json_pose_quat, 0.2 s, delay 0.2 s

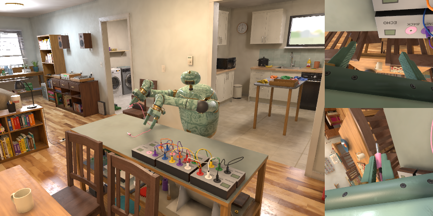R 676 -88 299, 74 -1 -68, -68 -5 -74, 12. L 679 167 202, 55 -3 -84, 7 100 1, 94. Base. Camera 1395 1454 758, -53 -80 -28, -83 55 -3
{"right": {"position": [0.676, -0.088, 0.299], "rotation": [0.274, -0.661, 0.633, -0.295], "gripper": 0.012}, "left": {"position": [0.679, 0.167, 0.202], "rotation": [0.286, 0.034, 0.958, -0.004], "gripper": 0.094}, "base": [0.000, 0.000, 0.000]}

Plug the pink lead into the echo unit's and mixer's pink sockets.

{"right": {"position": [0.673, -0.073, 0.376], "rotation": [0.407, -0.605, 0.637, -0.252], "gripper": 0.000}, "left": {"position": [0.624, 0.094, 0.192], "rotation": [0.287, 0.072, 0.955, -0.019]}}
